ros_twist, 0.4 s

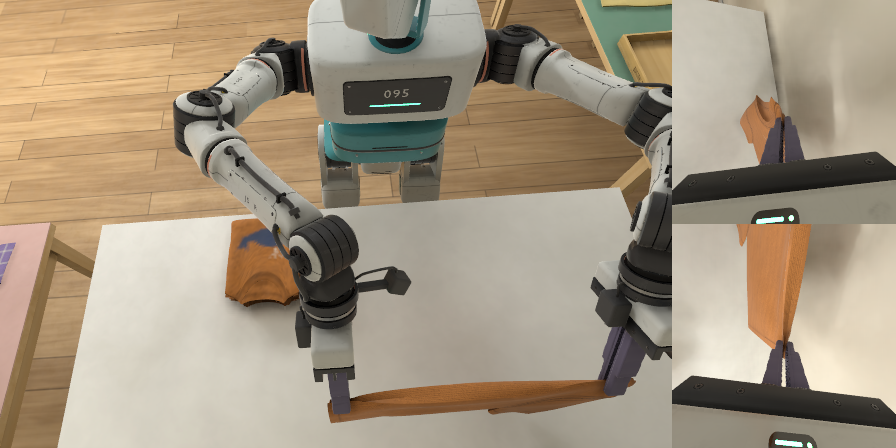R 690 -121 364, 57 2 -82, 82 3 57, 6. L 676 259 363, 57 2 -82, 82 3 57, 4. Base. Camera 716 -94 1006, -42 -4 -90, 2 100 -5

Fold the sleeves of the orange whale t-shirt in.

right_twist: {linear: {x: -0.020, y: 0.002, z: -0.010}, angular: {x: 0.00, y: 0.00, z: 0.00}}
right_gripper: {position: 0.000}
left_twist: {linear: {x: -0.017, y: 0.000, z: -0.007}, angular: {x: -0.01, y: -0.02, z: 0.00}}
left_gripper: {position: 0.001}
cmd_vel: {linear: {x: 0.000, y: 0.000}, angular: {z: 0.000}}
